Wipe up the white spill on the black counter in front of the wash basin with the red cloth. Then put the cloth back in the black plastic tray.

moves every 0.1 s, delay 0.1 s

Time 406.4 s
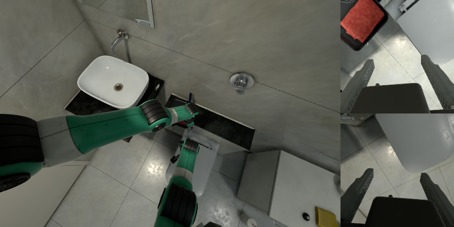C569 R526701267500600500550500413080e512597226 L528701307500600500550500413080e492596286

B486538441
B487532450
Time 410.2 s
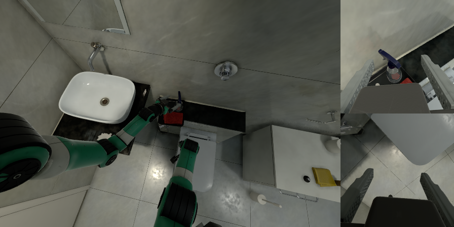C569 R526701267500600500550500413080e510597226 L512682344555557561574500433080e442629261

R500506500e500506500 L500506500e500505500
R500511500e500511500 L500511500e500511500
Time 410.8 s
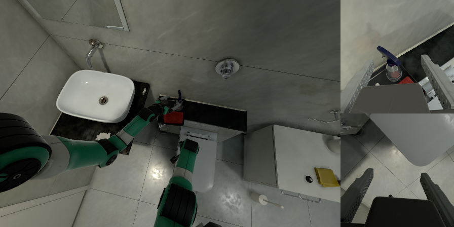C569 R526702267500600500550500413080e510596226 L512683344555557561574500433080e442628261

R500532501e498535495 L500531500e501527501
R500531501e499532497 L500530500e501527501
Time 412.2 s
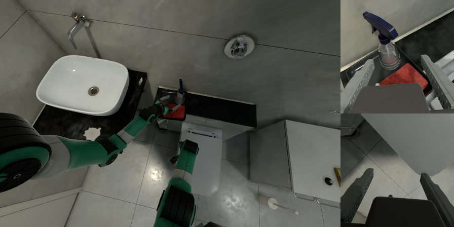C569 R526703266500600501550501413080e509599224 L512684344555557561574500433080e442628261

R500529501e500528500 L500528500e500528500
R500529501e500529499 L500528500e500528500
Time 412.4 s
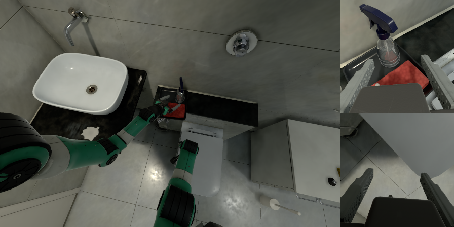C569 R526703267500600501550501413080e509598225 L512684344555557561574500433080e442628261

R500529501e500528500 L500528500e500528500
R500529501e500529499 L500529500e500528500
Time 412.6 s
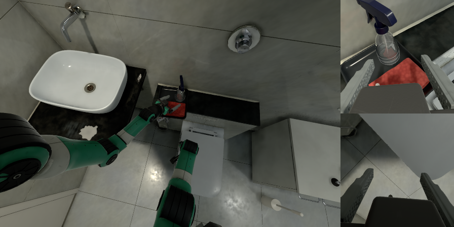C569 R526703267500600501550501413080e509599224 L512684344555557561574500433080e442628261

R501529501e500528499 L500528500e500528500
R501528501e500528500 L500528500e500528500
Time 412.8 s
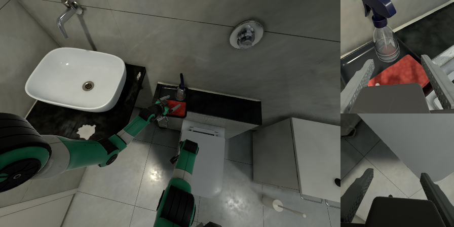C569 R526703267500600501550501413080e509599224 L512684344555557561574500433080e442628261

R501528501e500527500 L500527500e500528500
R500525501e501524502 L500525500e499528499
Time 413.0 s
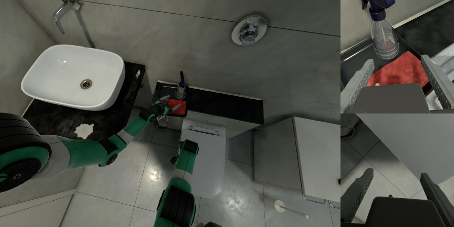C569 R526703267500600501550501413080e509599225 L512684344555557561574500433080e442628261

R500522500e503517507 L500521500e499526499
R500516500e502512506 L500516500e499520499
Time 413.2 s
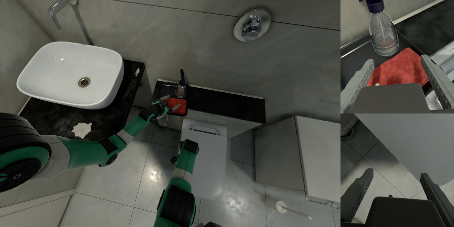C569 R526702267500600501550500413080e509598225 L512683344555557561574500433080e442628261

R500511500e501508503 L500510500e500512500
hold
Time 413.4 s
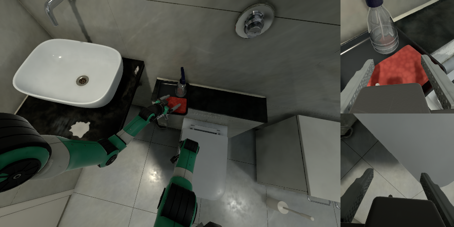C569 R526701267500600500550500413080e510597226 L512682344555557561574500433080e442628261

hold
hold
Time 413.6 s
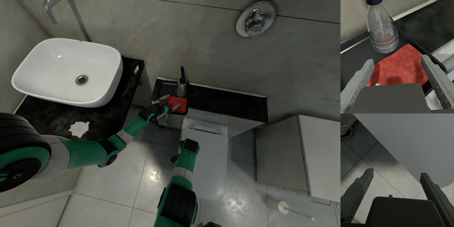C569 R526701267500600500550500413080e510597226 L512682344555557561574500433080e442629261

L500502500500500500494
L501506501
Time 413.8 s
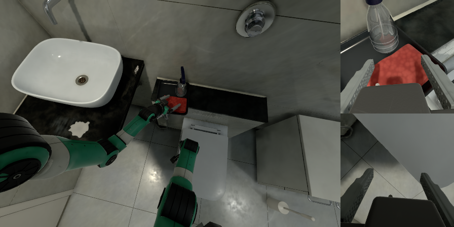C569 R526701267500600500550500413080e510597226 L512682344555557561574500433080e442629261

L501512502500500500484
L502522503
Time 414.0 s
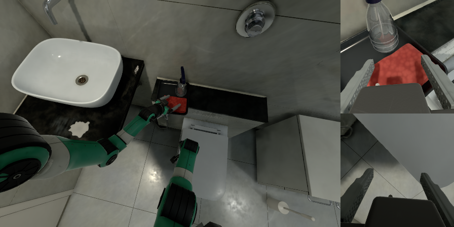C569 R526701267500600500550500413080e510597226 L512683344555557561574500433080e442629261

L503530504500501500481
L503534503
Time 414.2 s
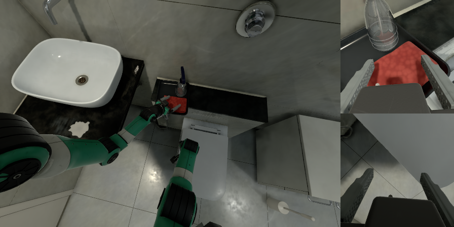C569 R526701267500600500550500413080e510598226 L513687345555557561574500433079e443629263

L502532503
L501526501
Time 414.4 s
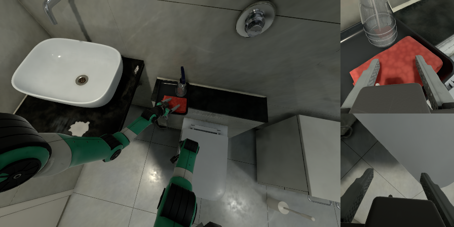C569 R526701267500600500550500413080e510598226 L514693346556557560574500432061e445628266

L499519501
L499511500
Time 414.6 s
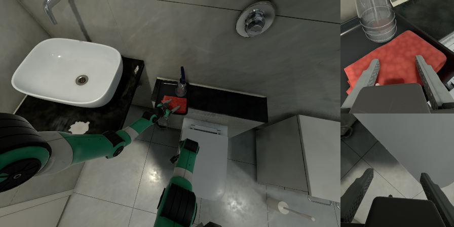C569 R526702267500600500550500413080e510598226 L514698346556557561574500432061e448627269

hold
L499504500
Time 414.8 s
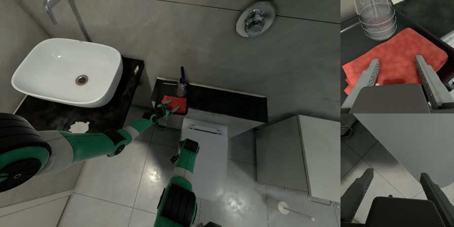C569 R526701267500600500550500413080e510598226 L514699346556557561574500432061e449627270

L499503500499500501500
hold
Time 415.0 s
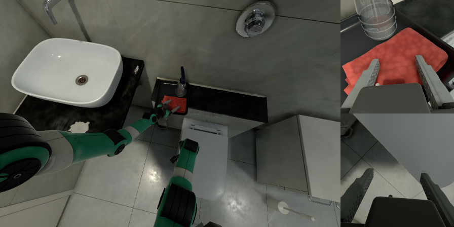C569 R526702267500600500550500413080e510598226 L514699346556557561574500433061e449627270

hold
L499503499
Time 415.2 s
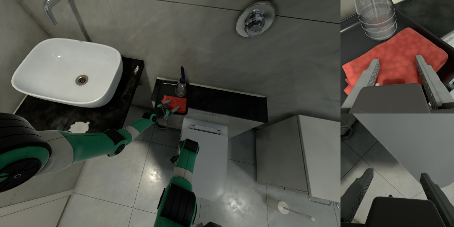C569 R526702267500600500550500413080e510598226 L514699346556557561574500432061e449627270

hold
hold
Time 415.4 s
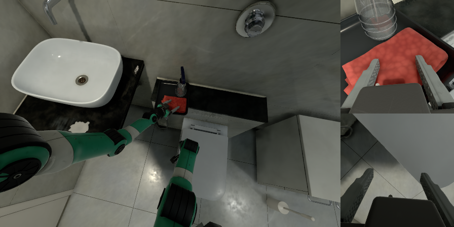C569 R526702267500600500550500413080e510598226 L514699346556557561574500433061e449627270

hold
L499505499
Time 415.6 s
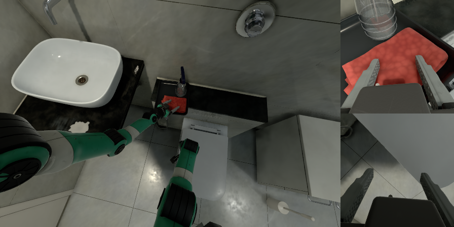C569 R526702267500600500550500413080e510598226 L514699346555557561574500433061e449627270

L499506499500500501490
L499506499500500501490
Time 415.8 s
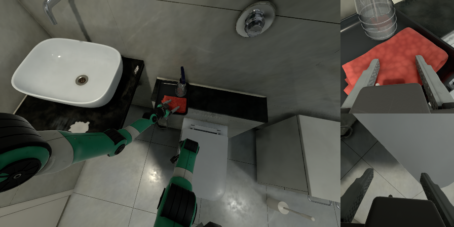C569 R526702267500600500550500413080e510598226 L514699346555557561574500433061e449627270

L499506499499500501490
L499506497499500501490
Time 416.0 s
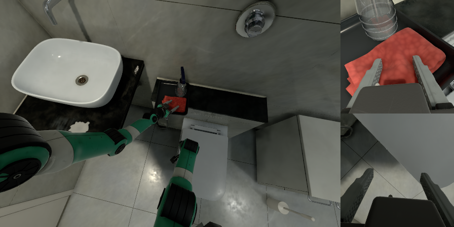C569 R526702267500600500550500413080e510598226 L514700347555556561574501433052e450627271

L499505497498500501490
L499506497498500501490
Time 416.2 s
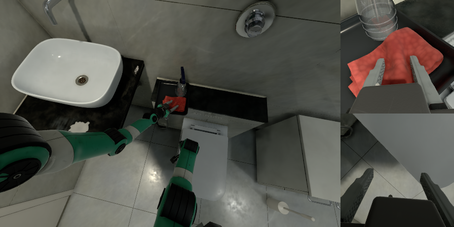C569 R526702267500600500550500413080e510598226 L514699347555556562574501433042e450627271

L499506497498500501490
L499506497499500501490
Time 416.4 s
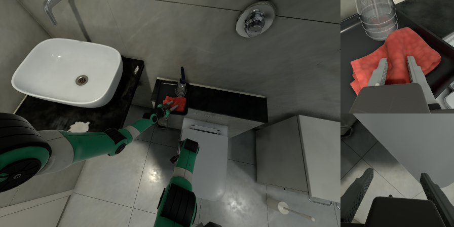C569 R526702267500600500550500413080e510598226 L514700347555556561574500433033e450627271

L499505496499501501490
L499505496499501501490
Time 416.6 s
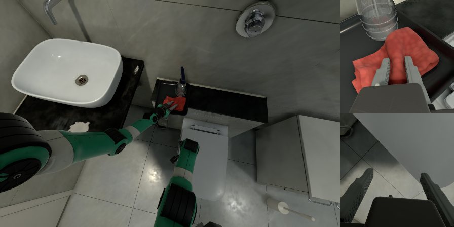C569 R526702267500600500550500413080e510598226 L514699347555556562574500433024e450627271

L499506496498501501490
L499506497498500501491
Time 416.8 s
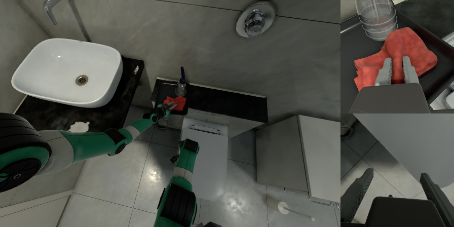C569 R526702267500600500550500413080e510598226 L514699347555556562574501433018e450627271

L498506497498500501491
L498505496498500501493
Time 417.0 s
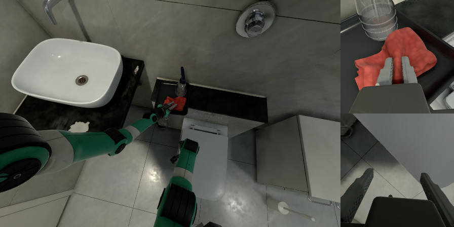C569 R526702267500600500550500413080e510598226 L514700347555556561574500433015e450627271

L499504496498501501493
L500500496498501501493
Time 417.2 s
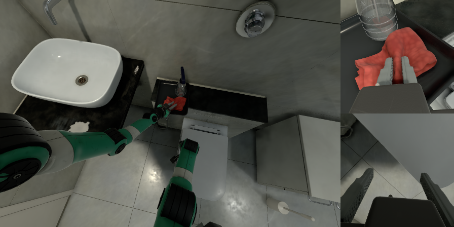C569 R526702267500600500550500413080e510598226 L514699347555556561574500433014e450627271

L499493496
L499482497499500501500
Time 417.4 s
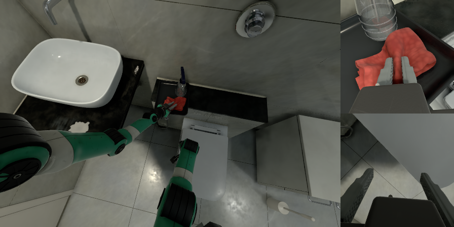C569 R526702267500600500550500413080e510598226 L514699346556557561574500432014e449627271

L498471497
L494462493
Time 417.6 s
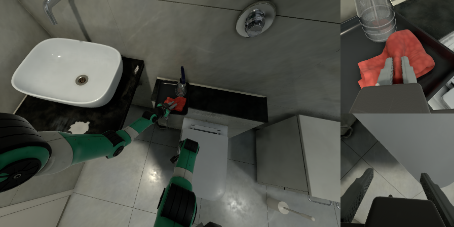C569 R526701267500600500550500413080e510598226 L514696346555558560574500432014e448627269

L488459485500500501500
L481457475499500501500
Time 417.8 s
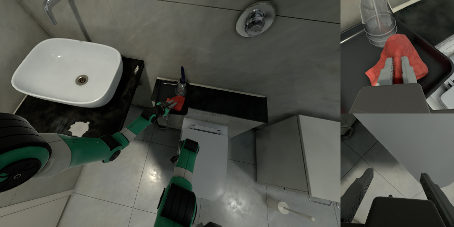C569 R526701267500600500550500413080e510598226 L513689345555558560574500432014e445628265

L475456469
L473455466500499499500
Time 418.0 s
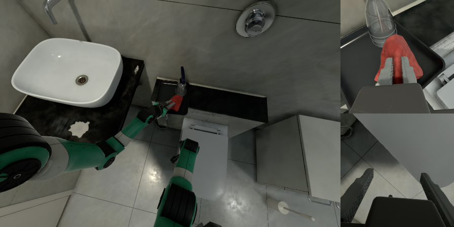C569 R526701267500600500550500413080e510598226 L509682340554559560574500432014e440629259

L471454466501498498500
L472453467502498497500
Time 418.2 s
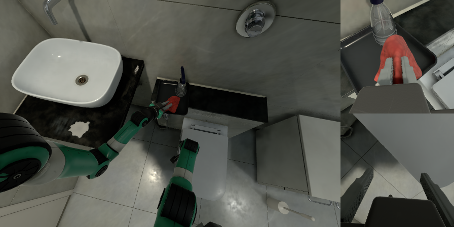C569 R526701267500600500550500413080e510598226 L504674334554559560574500433014e434629252

L471452468503498497500
L470452469503497497500
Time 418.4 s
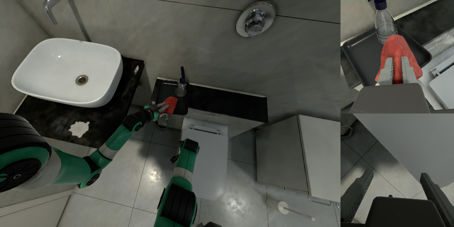C569 R526701267500600500550500413080e510598226 L499666328554557561575500434014e429628245

L469453470503497497500
L469458472502497498500
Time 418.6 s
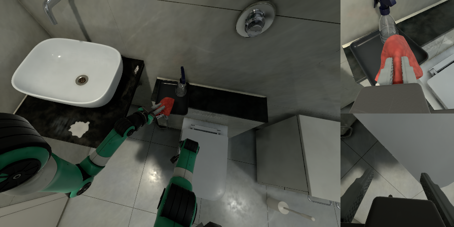C569 R526701267500600500550500413080e510598226 L494657323554556563576500435014e423626238

L470464475502497499500
L477473481501497500500
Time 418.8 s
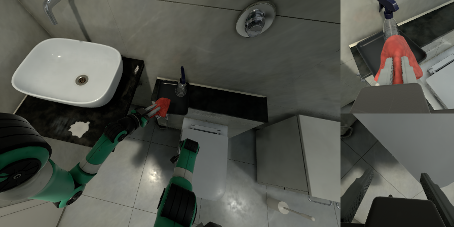C569 R526701267500600500550500413080e510598226 L488650318554554565577499436014e419623232

L484482488
L491491494
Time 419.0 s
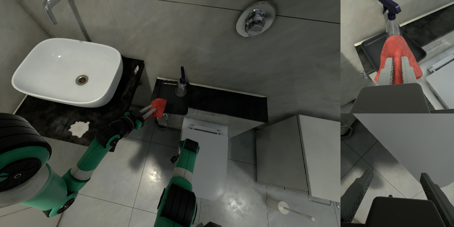C569 R526701267500600500550500413080e510598226 L484645315553554566578500438014e415620227

hold
hold
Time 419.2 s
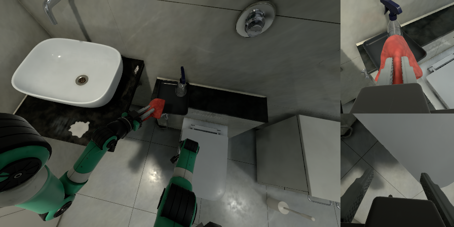C569 R526701267500600500550500413080e510598226 L483644314552554566578500438014e414619225

L500500501500499500500
hold
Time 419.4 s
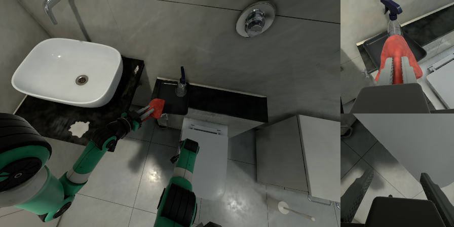C569 R526702267500600500550500413080e510598226 L483644314552554566578500438014e414619225

hold
hold
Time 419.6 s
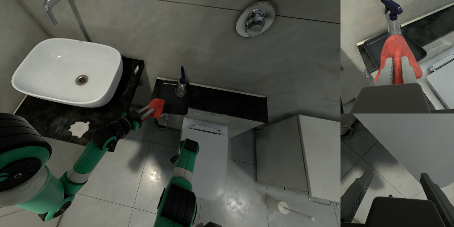C569 R526702267500600500550500413080e510598226 L483644314552554566579500438014e414619225

B500499501
B497495510
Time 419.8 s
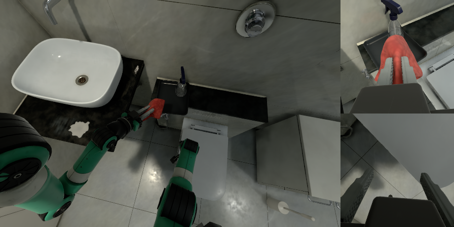C569 R526702267500600500550500413080e510598226 L483644314552554566579500438014e414619225

B493488526
B489480543
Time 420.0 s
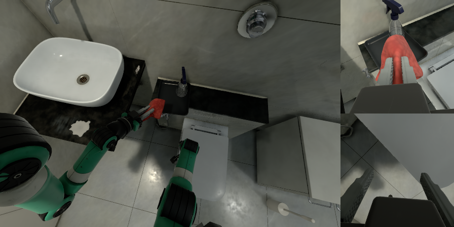C569 R526701267500600500550500413080e510598226 L483644314552554566579500438014e414619226

B485474556
B483470564
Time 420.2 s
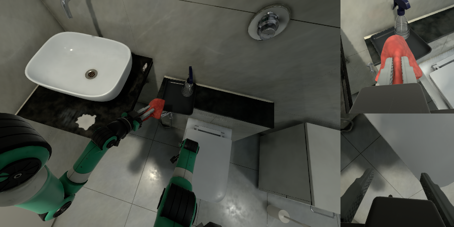C569 R526701267500600500550500413080e510598226 L483644314552554566579500438013e414619228

B484469565
B485472559
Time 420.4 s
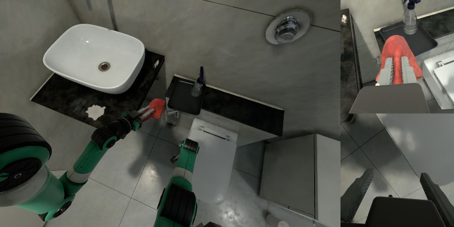C569 R526702267500600500550500413080e510598226 L483644314552554566578500438013e414619225

B488478547
B492486531
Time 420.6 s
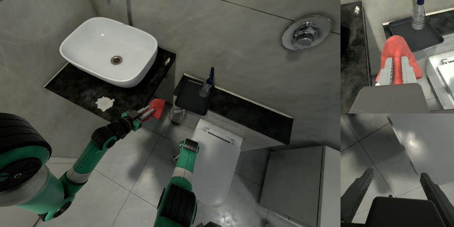C569 R526701266500600500550500413080e510598227 L483644313552554566579500438013e414619227

B497494513
hold
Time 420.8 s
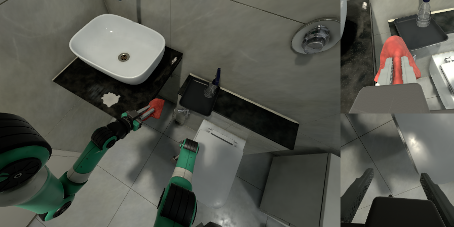C569 R526702267500600500550500413080e510598226 L483644313552554566579500438013e414619226

hold
L499500500500499500500
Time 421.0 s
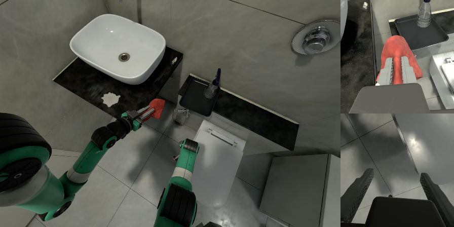C569 R526702267500600500550500413080e510598226 L483644314552554566579500438013e414619225

hold
hold
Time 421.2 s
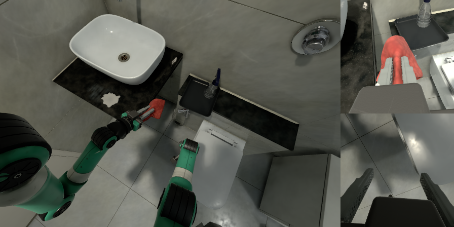C569 R526702267500600500550500413080e510598226 L483644314552554566579500438013e414619225

hold
L500500500
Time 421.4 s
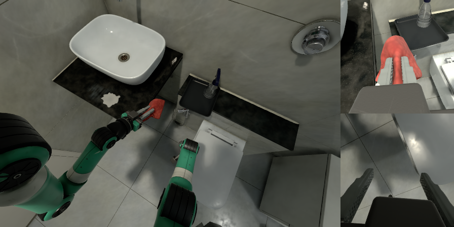C569 R526702267500600500550500413080e510598226 L483644314552554566579500438013e414619225

hold
hold
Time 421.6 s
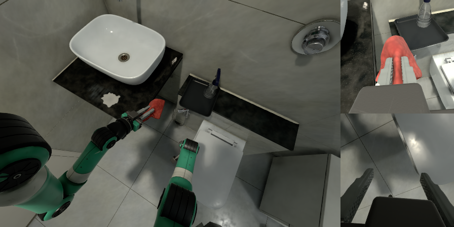C569 R526702267500600500550500413080e510598226 L483644313552554566579500438013e413619225

hold
hold
